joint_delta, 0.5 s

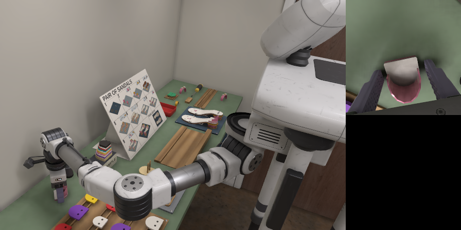R joints -60 86 91 83 -86 -88 -69, 794 188 13, 0 0 -100, 73 -69 0, 62. Torso joints 598. Base. Camera 211 750 761, 29 -83 -47, -92 -38 11

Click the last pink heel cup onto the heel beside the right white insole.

R500500500500500500500476 B500500500
